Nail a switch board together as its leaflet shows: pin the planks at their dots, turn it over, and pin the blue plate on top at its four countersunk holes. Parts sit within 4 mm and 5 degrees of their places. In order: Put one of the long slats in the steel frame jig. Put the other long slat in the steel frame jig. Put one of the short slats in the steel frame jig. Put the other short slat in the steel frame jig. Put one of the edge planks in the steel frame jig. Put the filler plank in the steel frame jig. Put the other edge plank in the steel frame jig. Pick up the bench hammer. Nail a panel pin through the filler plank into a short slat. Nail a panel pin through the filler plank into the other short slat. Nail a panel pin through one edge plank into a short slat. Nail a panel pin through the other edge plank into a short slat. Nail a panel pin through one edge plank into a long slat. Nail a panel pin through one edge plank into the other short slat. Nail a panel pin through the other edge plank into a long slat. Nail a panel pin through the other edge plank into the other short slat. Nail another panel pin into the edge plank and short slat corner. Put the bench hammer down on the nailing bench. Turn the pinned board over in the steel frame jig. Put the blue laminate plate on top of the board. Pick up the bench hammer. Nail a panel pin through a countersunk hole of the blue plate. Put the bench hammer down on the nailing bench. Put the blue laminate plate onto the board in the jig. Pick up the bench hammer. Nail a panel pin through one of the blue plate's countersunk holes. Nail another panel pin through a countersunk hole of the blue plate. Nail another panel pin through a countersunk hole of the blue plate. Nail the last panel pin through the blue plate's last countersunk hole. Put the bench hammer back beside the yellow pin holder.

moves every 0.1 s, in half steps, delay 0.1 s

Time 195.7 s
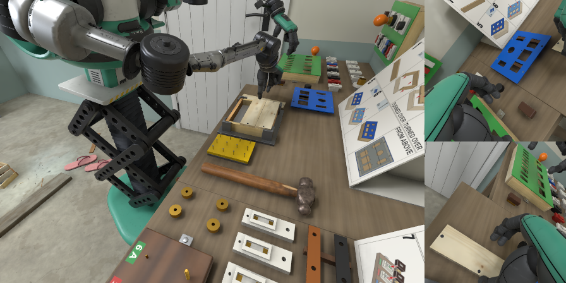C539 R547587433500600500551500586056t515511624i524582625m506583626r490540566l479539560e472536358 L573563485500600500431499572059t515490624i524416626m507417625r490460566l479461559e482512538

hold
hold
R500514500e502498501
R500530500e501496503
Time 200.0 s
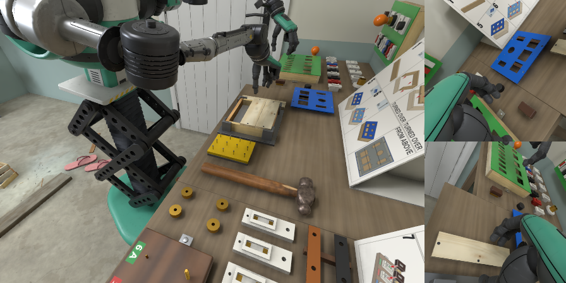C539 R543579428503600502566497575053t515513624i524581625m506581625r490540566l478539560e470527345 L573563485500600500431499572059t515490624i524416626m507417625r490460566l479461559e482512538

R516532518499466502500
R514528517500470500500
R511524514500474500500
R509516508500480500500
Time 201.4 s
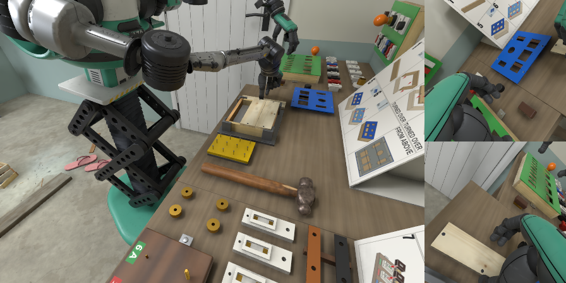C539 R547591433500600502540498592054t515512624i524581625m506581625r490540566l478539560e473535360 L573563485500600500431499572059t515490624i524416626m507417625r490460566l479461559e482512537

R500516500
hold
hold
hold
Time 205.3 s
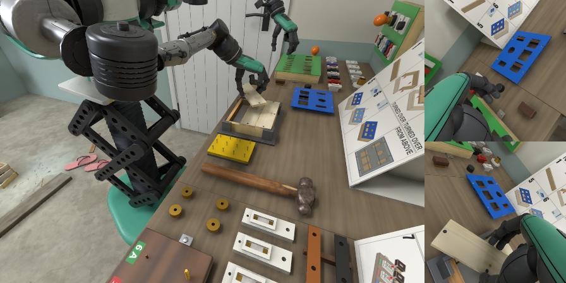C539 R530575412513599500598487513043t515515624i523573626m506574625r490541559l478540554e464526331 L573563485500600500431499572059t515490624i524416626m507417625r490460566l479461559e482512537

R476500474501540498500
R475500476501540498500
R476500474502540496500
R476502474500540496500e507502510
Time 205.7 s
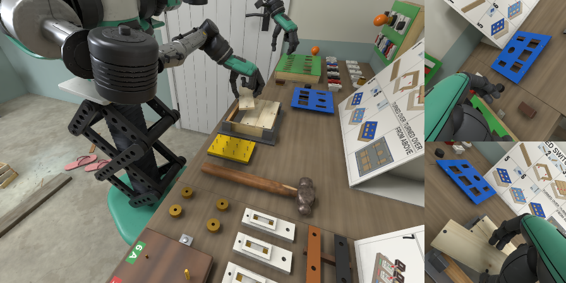C539 R526575407515599498598485484043t515515624i523573626m506574625r490541559l478540554e463528331 L573563485500600500431499572059t515490624i524416626m507417625r490460566l479461559e482512537

R477504477499538497500e509496510
R482514481498530499500e506502511
R490526489500518500500e500512509
R493530495500508500500e499514506
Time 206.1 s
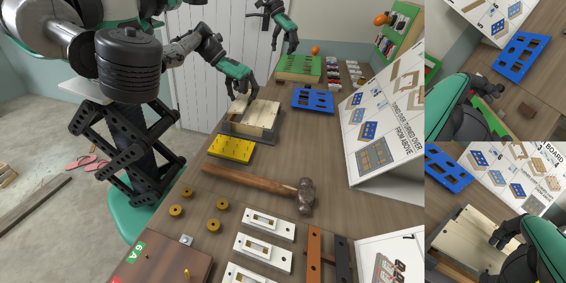C539 R522577402516598494591483462043t515515624i523573626m506574625r490541559l478540554e464528333 L573563485500600500431499572059t515490624i524416626m507417625r490460566l479461559e482512537

hold
hold
hold
hold
R501500498496500498500
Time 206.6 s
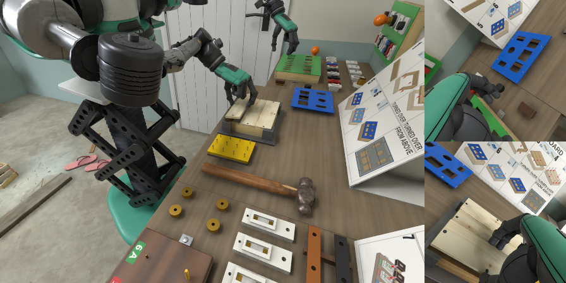C539 R521580402516598494590483460043t515515624i523573626m506574625r490541559l478540554e464530334 L573563485500600500431499572059t515490624i524416626m507417625r490460566l479461559e482512537

R501502498495500496500
R501508498495500496500
R498510499
R499508502
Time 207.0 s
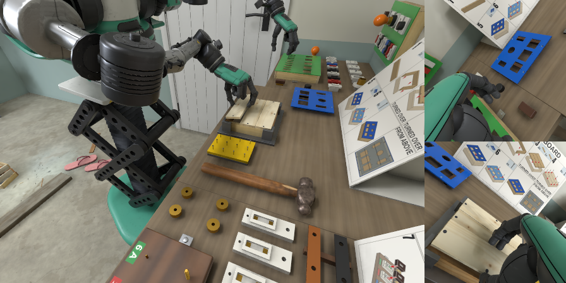C539 R522581402518598492590480461043t515515624i523573626m506574625r490541559l478540554e464530334 L573563485500600500431499572059t515490624i524416626m507417625r490460566l479461559e482512537

R499502506
R500502504504500500500
R497504501507500499500
R495506498
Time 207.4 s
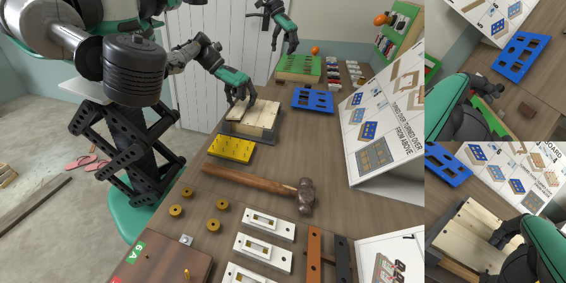C539 R522582402518598492590480460043t515515624i523573626m506574625r490541559l478540554e465531335 L573563485500600500431499572059t515490624i524416626m507417625r490460566l479461559e482512537

R494504499504500502500
hold
hold
Rt500505500m500498500r500501500
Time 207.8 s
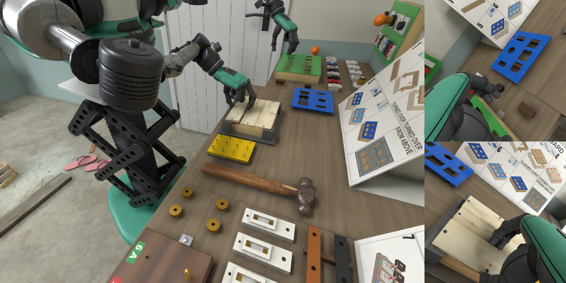C539 R521583402518598495590482460043t515516624i523574626m506574625r490541559l478540554e463532333 L573563485500600500431499572059t515490624i524416626m507417625r490460566l479461559e482512537

Rt500502500i500499500m500499500r500501500
Rt500499500i500501500m500501500r500499500
Rt500498500i500501500r500499500
Rt500498500i500502500m500502500
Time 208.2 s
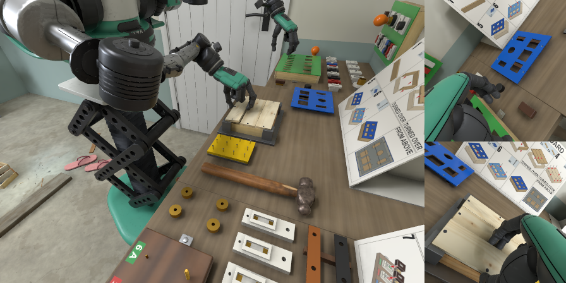C539 R521583402518598495590482460045t515515624i523575626m506575626r490541559l478540554e463532333 L573563485500600500431499572059t515490624i524416626m507417625r490460566l479461559e482512537

Rt500496500i500507500m500506500r500500502l500500502
Rt500495500i500509500m500508500l500499504
Rt500497500
Ri500503500r500500502l501499503
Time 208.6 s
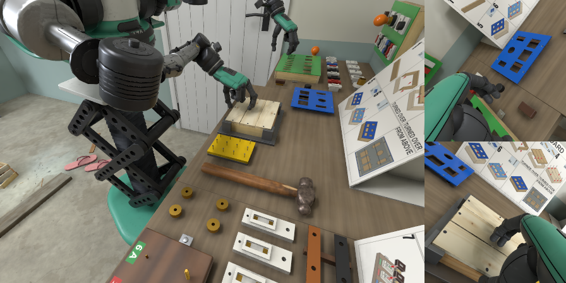C539 R521583402518598495590482460056t515511624i523582626m506582626r490540561l478540556e463532333 L573563485500600500431499572059t515490624i524416626m507417625r490460566l479461559e482512537

Rr500500502l501500502
Rr500500502
Rr500500502l500500501
Rr500500502l500500501
Rr500500502
Rr500500502
hold
R498488499
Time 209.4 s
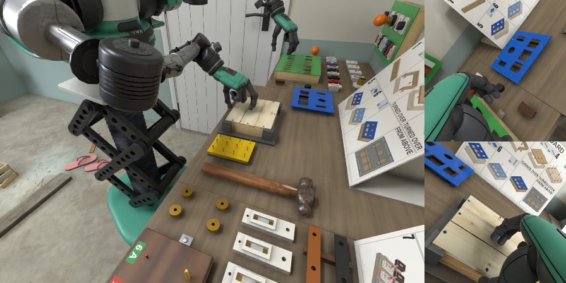C539 R521583402518598495590482460058t515510624i523584626m506583626r490540566l478539559e463532333 L573563485500600500431499572059t515490624i524416626m507417625r490460566l479461559e482512537

R498466499
R500444500e506472496
R500428500e508464497
R500438500
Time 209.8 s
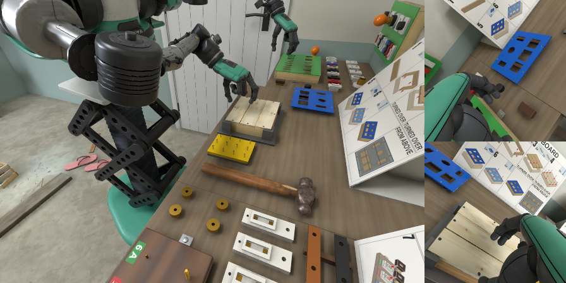C539 R521576402518598495590482460058t515510624i523584626m506583626r490540566l478539559e464530333 L573563485500600500431499572059t515490624i524416626m507417625r490460566l479461559e482512537

R500466500
hold
hold
hold
B499500500
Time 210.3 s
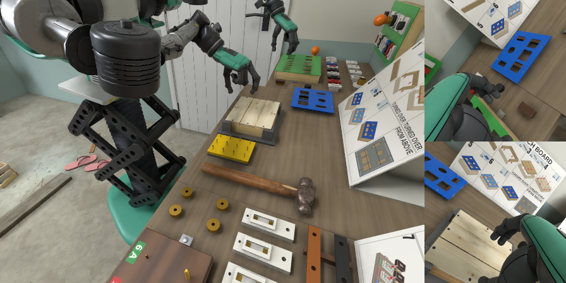C539 R521569402518598495590482460058t515510624i523584626m506583626r490540566l478539559e465526332 L573563485500600500431499572059t515490624i524416626m507417625r490460566l479461559e482512537

B491496500
B477491499
B465487498
B462486497
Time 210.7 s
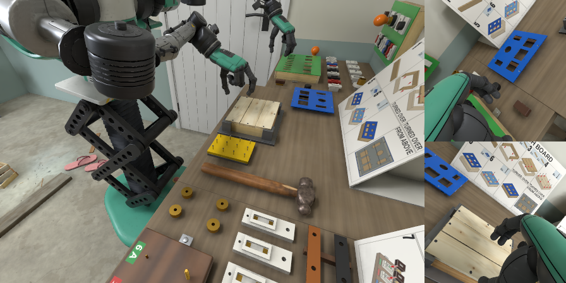C539 R516570402517598495590482460058t515510624i523584626m506583626r490540566l478539559e460526332 L569564485499600500431499572059t515490624i524416626m507417625r490460566l479461559e478512537

B468488498
B483493499
R512506499
hold
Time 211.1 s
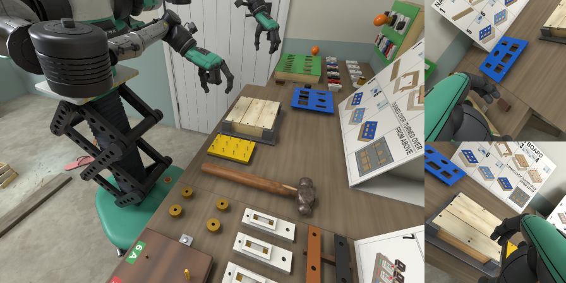C539 R501568402519598495589481459058t515510624i523584626m506583626r490540566l478539559e447526333 L554562484501600500431500573059t515490624i524416626m507417625r490460566l479461559e465512538

hold
hold
hold
hold
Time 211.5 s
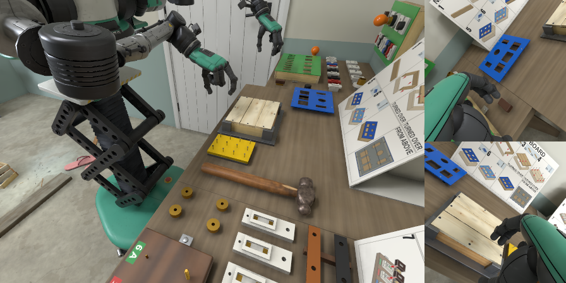C539 R503569402518598495589482459058t515510624i523584626m506583626r490540566l478539559e447526333 L556563484500600500431500573059t515490624i524416626m507417625r490460566l479461559e466512537

hold
hold
hold
hold
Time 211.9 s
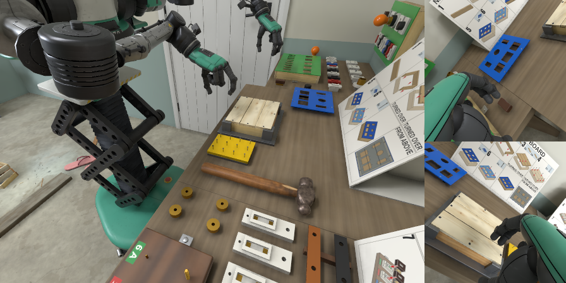C539 R504570402518598495589482459058t515510624i523584626m506583626r490540566l478539559e447526333 L557563484499600500431499573059t515490624i524416626m507417625r490460566l479461559e465512537

Rt500499500
Rt500495500i500505500m500503500r500499504l501500501
Rt500487501i499511501m499510501r499500521l502496511
Rt500482499i498518499m498518500r497523548l500507535
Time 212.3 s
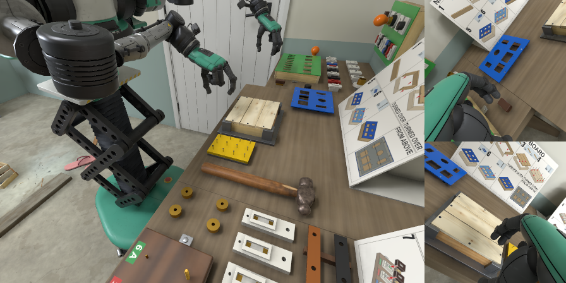C539 R503569402518598495589482459063t515507625i523587626m506585626r490539569l479539560e447526333 L556563484500600500431499573059t515490624i524416626m507417625r490460566l479461559e465512538

Rt501483498i498516498m498519499r497551551l495538547
Rr498562531l492562531
Rr500545507l493555507
Rl497531493
